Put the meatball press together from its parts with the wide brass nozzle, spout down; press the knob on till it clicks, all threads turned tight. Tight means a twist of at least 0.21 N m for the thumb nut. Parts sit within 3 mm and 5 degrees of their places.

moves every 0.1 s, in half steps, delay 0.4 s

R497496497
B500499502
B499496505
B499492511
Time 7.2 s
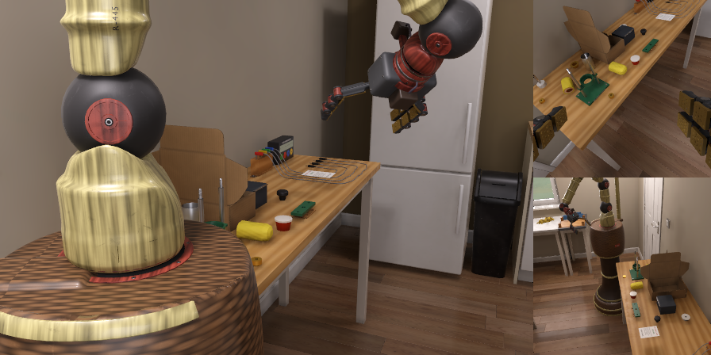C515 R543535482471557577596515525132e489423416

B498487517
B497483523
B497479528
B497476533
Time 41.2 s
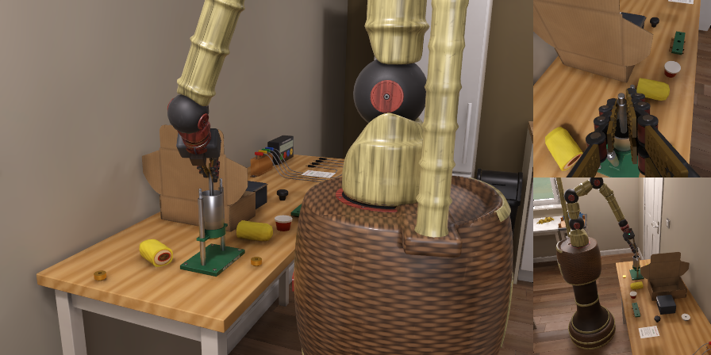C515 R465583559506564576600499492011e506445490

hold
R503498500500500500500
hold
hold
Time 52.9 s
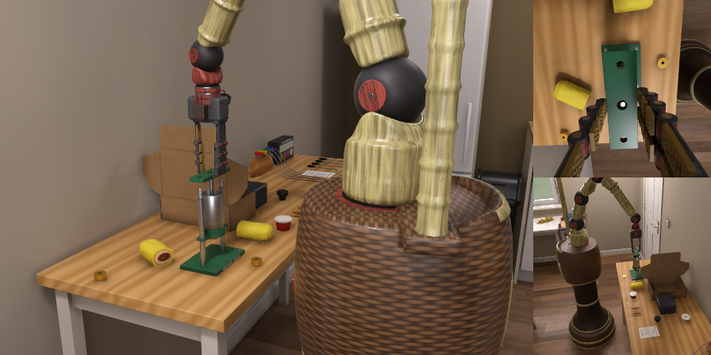C515 R465577561500600499591499458039e514428514

R505502496
R505510496
R505516496
R500520497
R500522497
R500518497502498499500
R503508497
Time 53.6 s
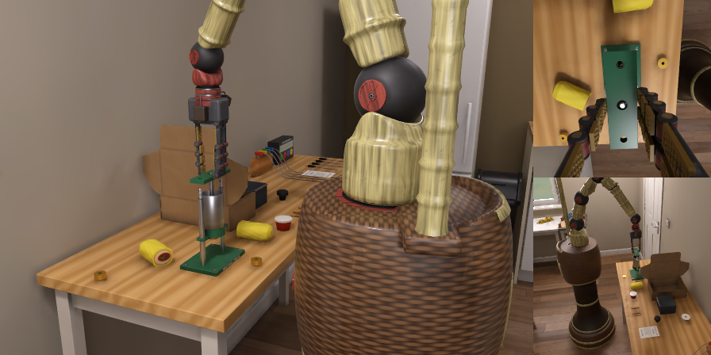C515 R465580560500600499591499458039e513429515

R503500497500500500500
hold
hold
R502504496
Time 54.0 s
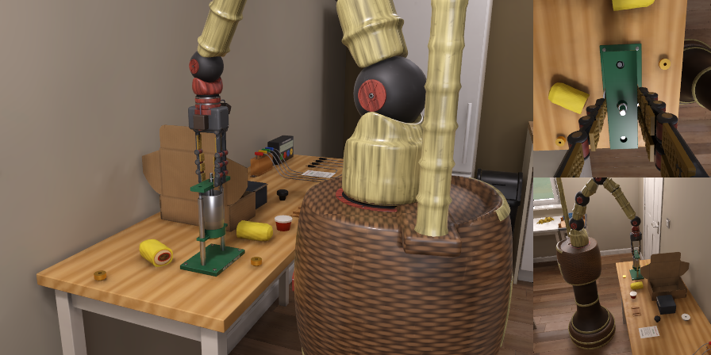C515 R465584560501600499591499459039e510431517

R502512496
R503518497
R503514497
R503506497
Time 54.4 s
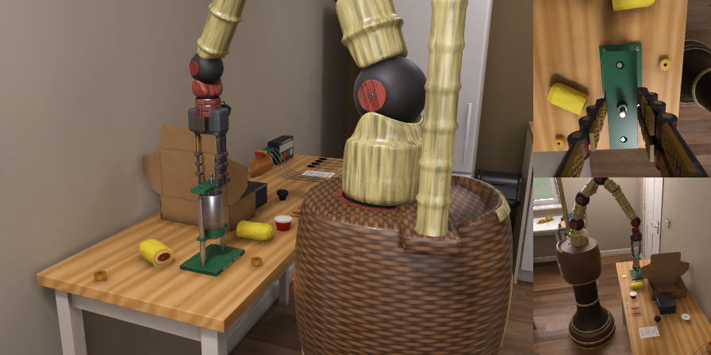C515 R465584560501600499591499459039e510432517

hold
R502498496
hold
R502498496500500500510
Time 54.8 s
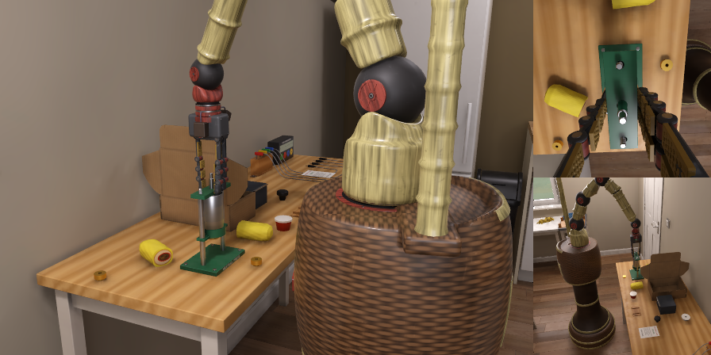C515 R465588560501600499591499458039e509433518

hold
hold
hold
hold
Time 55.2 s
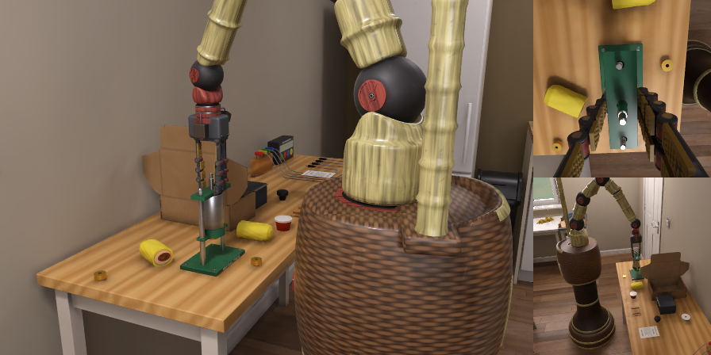C515 R465588560501600500591499458039e508433518

R502496499
hold
hold
R502472499
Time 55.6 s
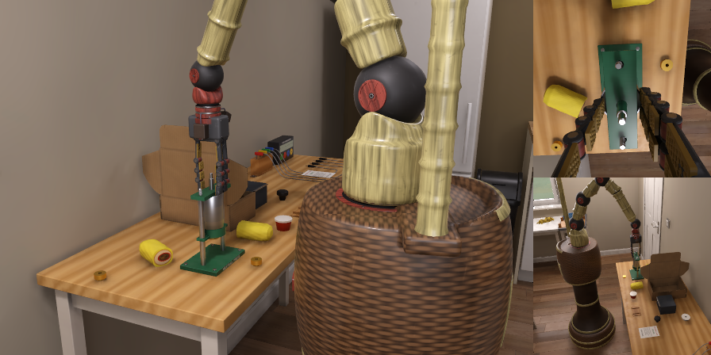C515 R465589560501600499591499458050e508434519

R503444497500498500500
R512416495500488500500
R526408491500476500500
R558424487500466500500
R586458481500462500500e554462471
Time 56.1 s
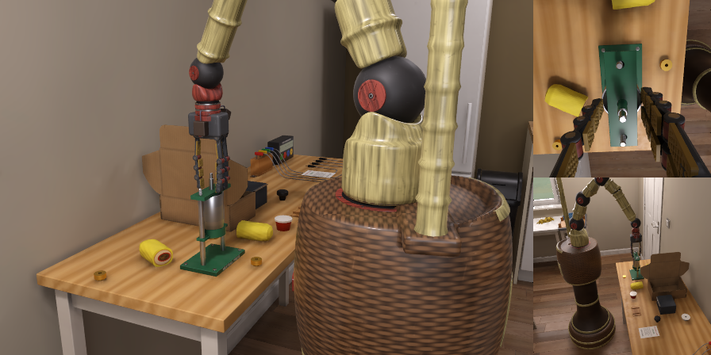C515 R465581560501600499592499460050e511431516

R592512478500464500500
R581560480500472500500
R561594484500478497500
R540606489500482497500
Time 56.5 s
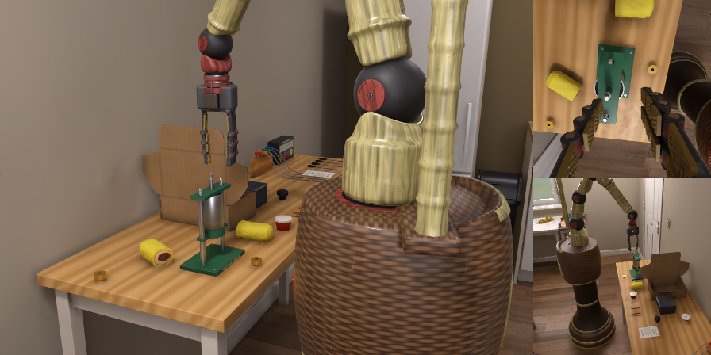C515 R476569558500600500598500481050e524421507

R529610491502484499500
R525612492501484502500
R520612493501482502500
R517612496501482502500
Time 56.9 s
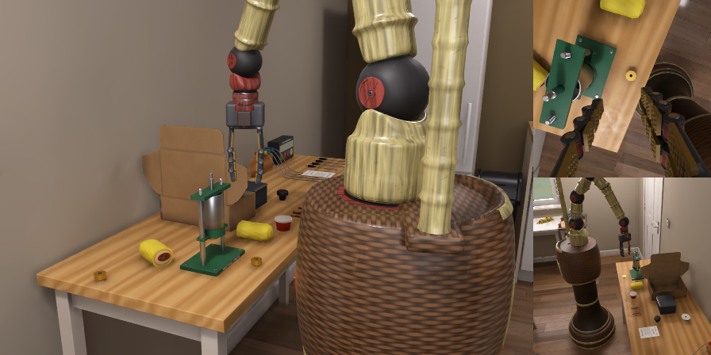C515 R490590554501600499600499500050e522426515

R510604496503484500500
R504592499503488500500
R500570497501492502500
R502548496501496502500
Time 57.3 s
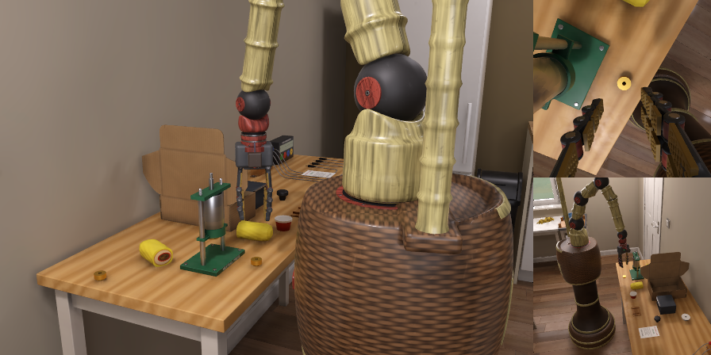C515 R494614554500600499599500514050e512442530

R503522497
hold
hold
hold
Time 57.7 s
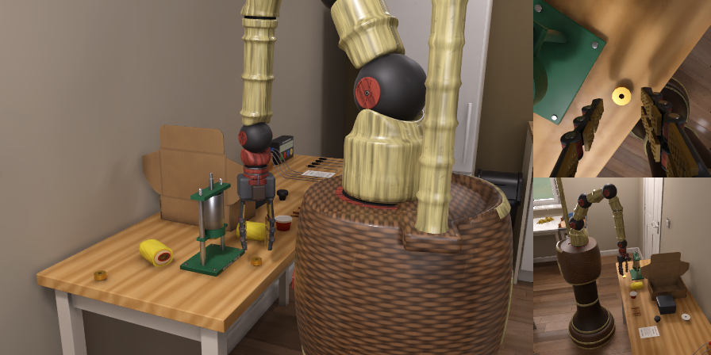C515 R494628554500600500598500519050e505455539

R499512498
R496526498500500500473
R497530497
R499524498
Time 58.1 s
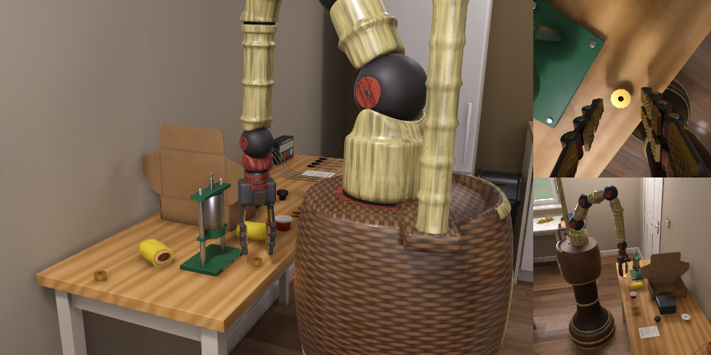C515 R494629554500600500598500519050e505456540

R503512497500500500500
R505502496
hold
hold
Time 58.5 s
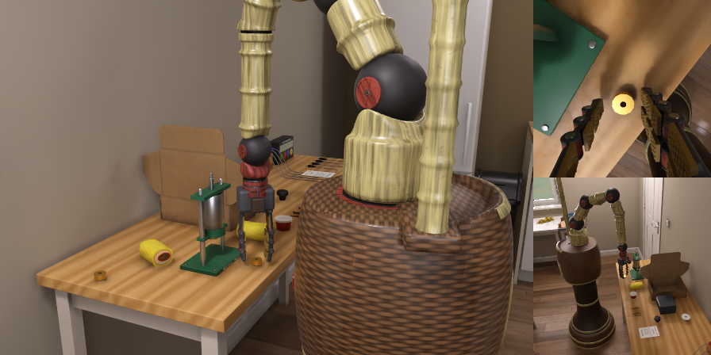C515 R493635554500600500598500519045e502462542

hold
hold
R500470497500500500493
R500440497500500500504
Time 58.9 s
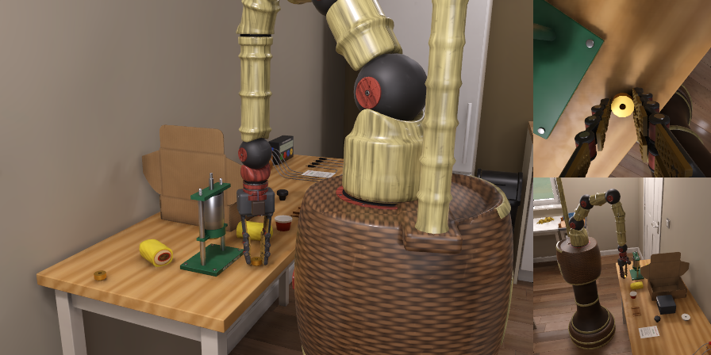C515 R494635554500600500598500519028e502463543

R498410501500498500500
R495392507500496500500
R492380512
R488378516499496498500
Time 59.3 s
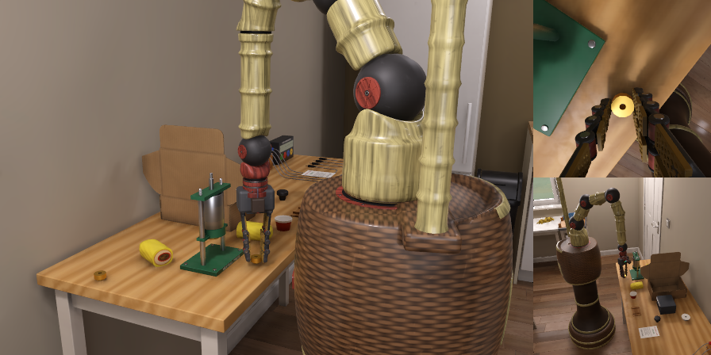C515 R493630554500600500598500519027e504457540

R483378520499496498500
R478378524500496500500
R474378525500494500500
R471380528497494500500
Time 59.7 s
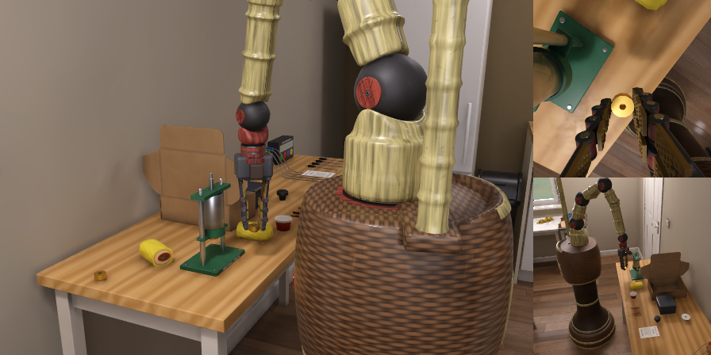C515 R491603557500600500598500522027e514438527

R464384531497494500500
R455390537500494500500
R443414539500494500500
R436446537
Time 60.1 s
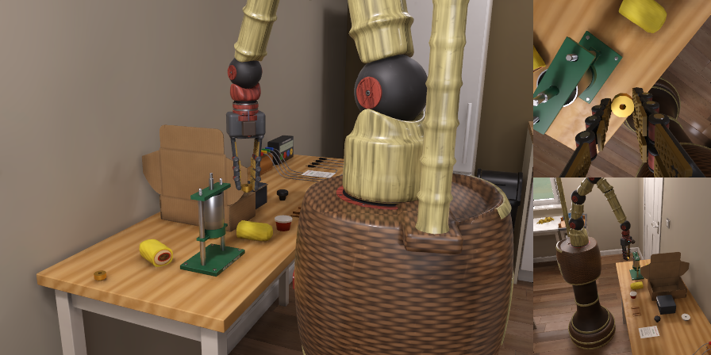C515 R486581562500600500597500525027e523425515

R447488527499494498500
R468516518500494500500
R490518504501496502500
hold
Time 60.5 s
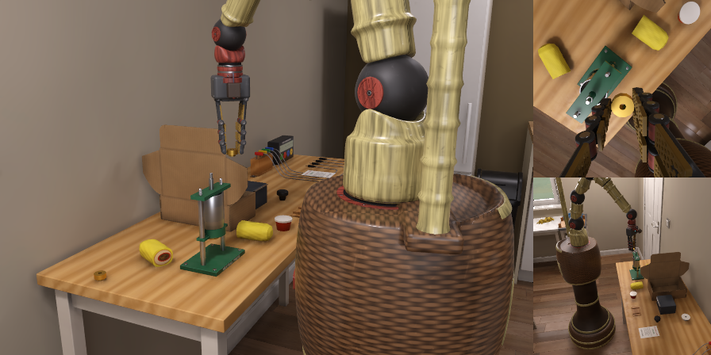C515 R475563570501600499596500528027e524422512

hold
hold
R500516500
R497536500
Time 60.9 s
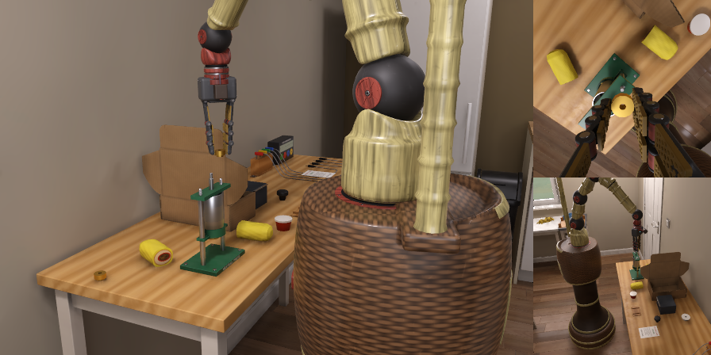C515 R470566572501600500595499531027e520425514

R499548498498500501500
R502546496
R506540495
R505528496
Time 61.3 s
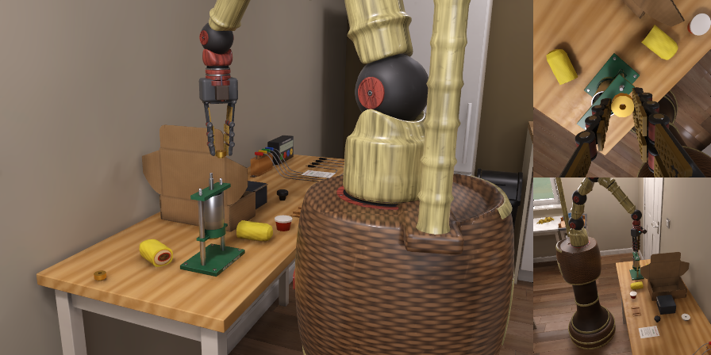C515 R470571572501600499595500531027e518427516

R503514497
hold
hold
hold
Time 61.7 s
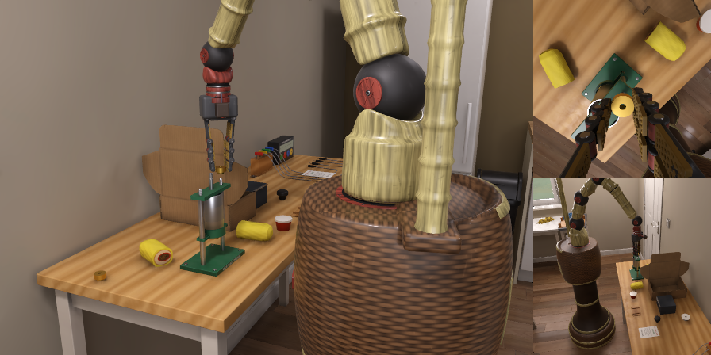C515 R470579572500600499595500531027e515430520

R502502496
R500508497
R502510499
R502510499
R503512497
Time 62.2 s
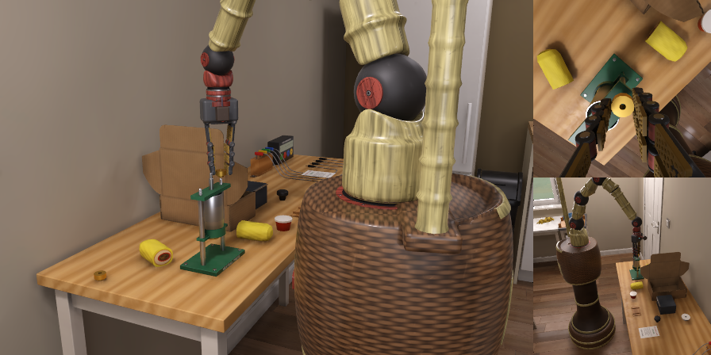C515 R470581572500600499595500531027e515431521

R502510496
R502504496
hold
hold
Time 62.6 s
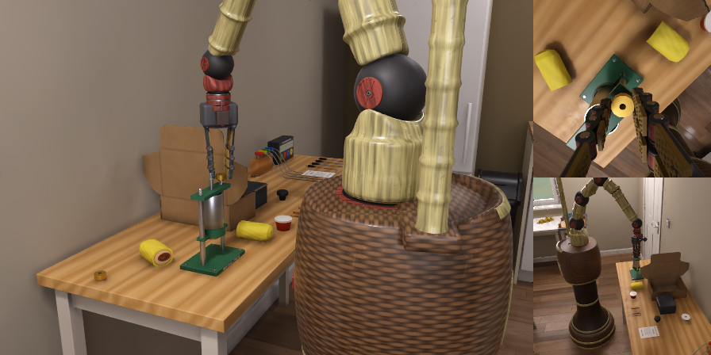C515 R470583572500600499595500531027e513433523

R503500497500548500500
R503500497500596500500
R503500497499616498500
R503500497499618498500
